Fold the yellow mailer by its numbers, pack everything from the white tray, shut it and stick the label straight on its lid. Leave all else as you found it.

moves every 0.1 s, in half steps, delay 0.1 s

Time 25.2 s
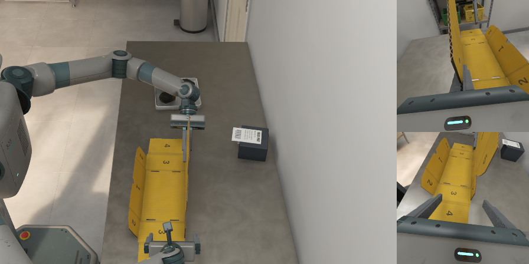C544 R491808451499567574600500501128e417747362 L500807531500555417400498499003e428772633

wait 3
R512510531500500500460
R527520560500500500460
R539528584498500500460e566510562
R537528586496502500460e563502562
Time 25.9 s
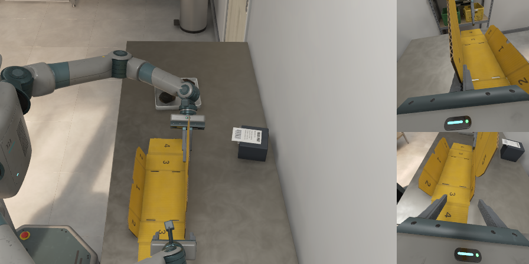C544 R494811456499567575600500501083e422748367 L500807531500555417400498499003e428772633

R510520561484508493461
R478512533473514484500
R457502516463520476500
R447498511458522471500
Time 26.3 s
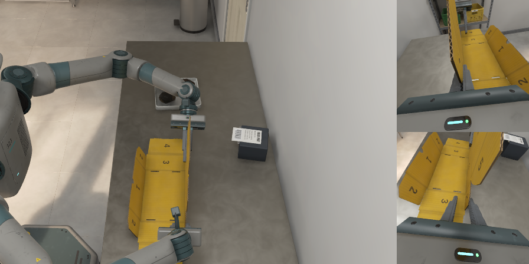C544 R496814465505573568600496497034e425741369 L500807531499555417400497499003e428772632

R447496517456522469500
R448496527454516471500
R450496537451512473500e535384584
R455496545449510475500e551424595
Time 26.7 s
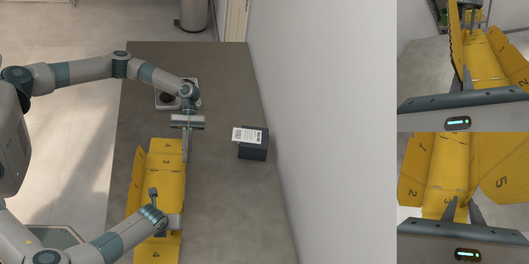C544 R488814468525585546597478489034e426719376 L500807531498555416400497500003e428772632

R466496560445508477500e571452622
R484496575443508479500e587456661
R507494587445504483500e589452696
R529496588451502487500
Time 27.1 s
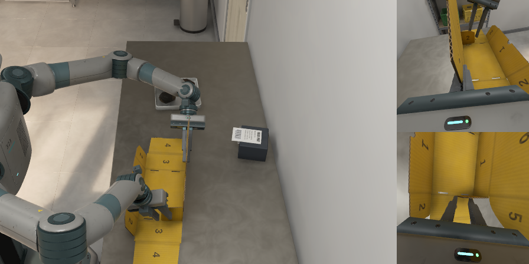C544 R483814475535591522594465493034e434713390 L500807531499555417400497500003e428772632

R550496575464500492500
R559498558
R546498535
R519496511
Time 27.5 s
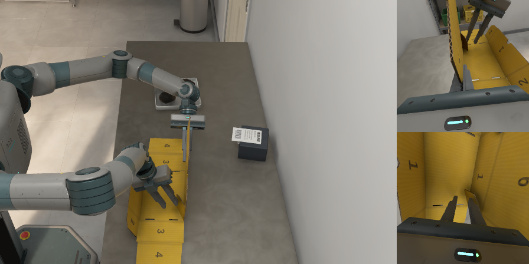C544 R490814489540592500592460501034e445708419 L500807531499555416400497499003e428772632

R477490485504500500500
R444482461510500505500e474486434
R438466428516500509500e453484387
R441448406521500517500e432484358
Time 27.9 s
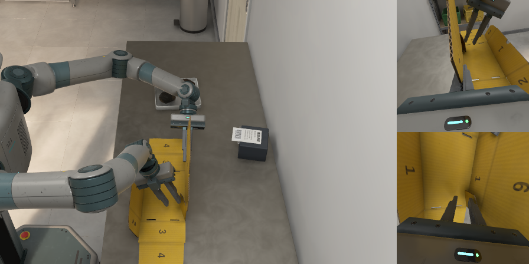C544 R489813488540592501592460500034e444708416 L500807531500555416400497499003e428772633

R429428408520498529500
R404420422520494539500
R367440448519492547500
R336470464517490551500e441516406
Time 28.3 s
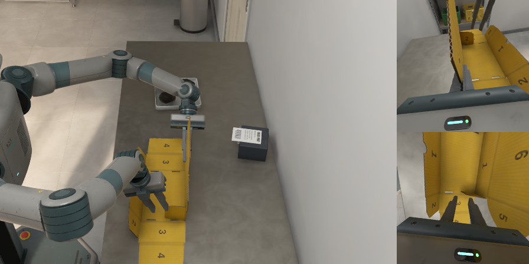C544 R478803474528595512596472497034e432704394 L500807531500555417400497499003e428772633

R321494476517490551500e453528421
R329504480515492547500e462532436
R379504487510494535500
R430502492
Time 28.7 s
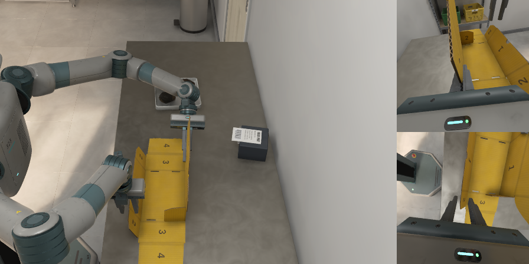C544 R449800469499597523600501501034e421708377 L500807531500555417400497499003e428772633

hold
hold
hold
R498504500500500500466
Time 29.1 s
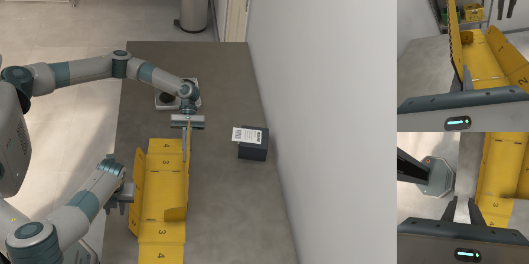C544 R443801468493597524600506502034e421709376 L500807531500555417400497499003e428772632

R502526500
R504552500
R504574502
R510578499e531538516
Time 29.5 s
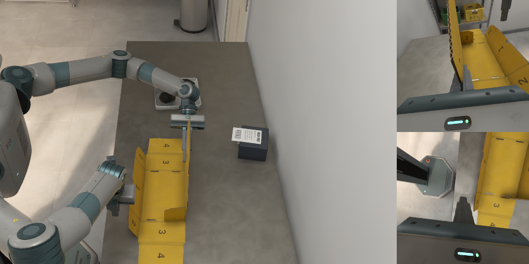C544 R444805468493597524600507502000e423712377 L500807531500555417400497499003e428772632

R539558486492500492500
R570532474487502485500
R589510481487502485500
R592502495
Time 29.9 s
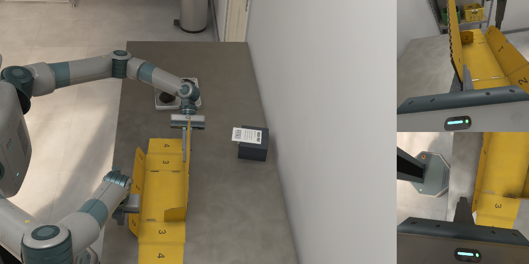C544 R449814467496598521600504502000e426714379 L500807531499555417400497499003e428772632

R589502523e541504552
R581504551
R562506574
R541508589
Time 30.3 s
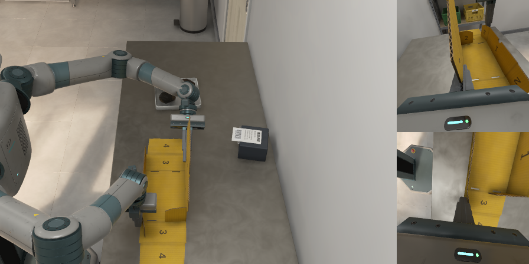C544 R465815469499599517600501501000e434715389 L500807531500555417400498499003e428772633

R517514593
R493520590
R469520578e534498570
R456518562
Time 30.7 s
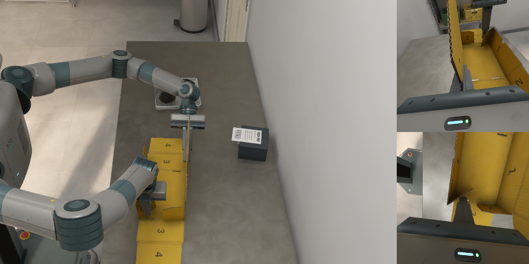C544 R468818483499599517600500501000e441715401 L500807531499555417400498499003e428772632

R462512538
R477502515500500500500
R505478482496500500500
R523452453492500500500
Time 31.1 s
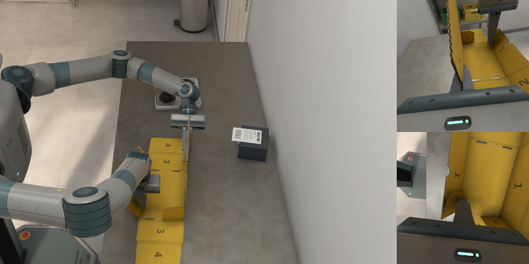C544 R463819490500599517600500501000e442714405 L500807531499555417400498499003e428772632

R514422431486500499500
R496402426482500501500
R511396447478500501500e470434504
R538406474474494498500
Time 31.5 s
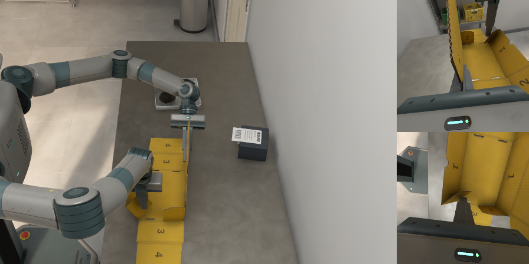C544 R465810481500599511600500501000e438708400 L500807531499555417400498499003e428772632

R549434491473466488500
R540464496471434480500
R528486494469408474500e506480538
R523494491470396470500e502482528
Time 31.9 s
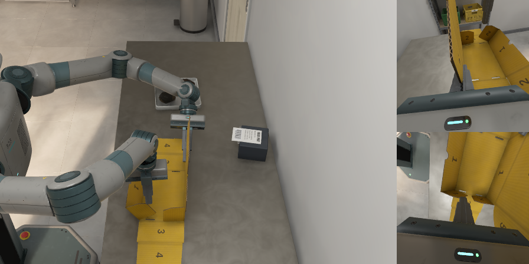C544 R471798478504600497599496516000e436700406 L500807531499555416400497499003e428772632

R520496495470392470500e499484518
R520498497472390470500e496488506
R520498499472390470500e492490496
R520496499472390470500e491496487
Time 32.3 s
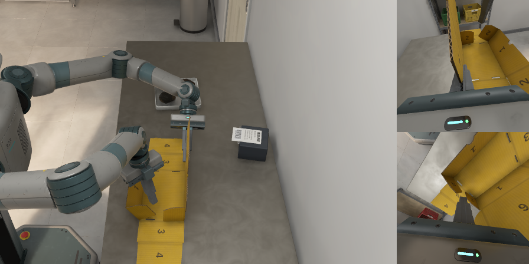C544 R475797477525596489572489569000e436697409 L500807531499555417400497499003e428772632

R518494501470390470500e489500475
R516496503472396470500e488502469
R510496503479424479500
R504498502
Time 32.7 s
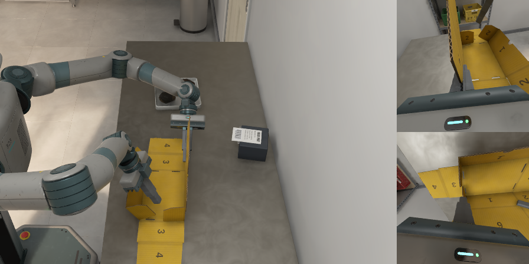C544 R478797477545589496518496598000e434696406 L500807531499555417400497499003e428772632

hold
hold
R498498500500498500500
hold
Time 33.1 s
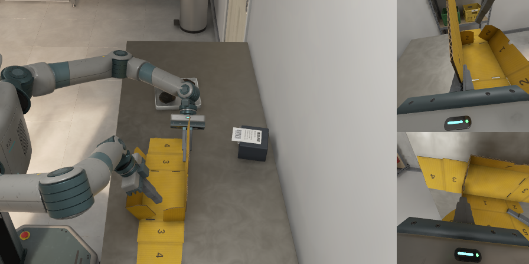C544 R479797477550587500499500600000e433696405 L500807531499555417400497499003e428772632

hold
hold
R492528496499500480540e524534507
R484554495498502460540e553584515
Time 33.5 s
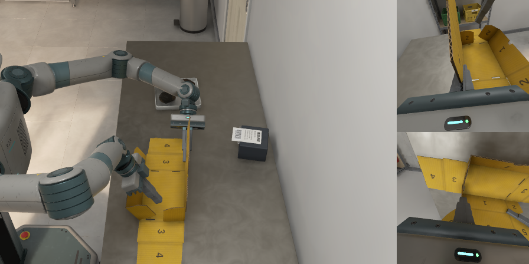C544 R479797477550586500499500600000e433696404 L500807531499555417400497499003e428772632

R476578497499502442530e578624535
R476580503504500434500e587652559
R490574505504500432500
R504568508506498436500
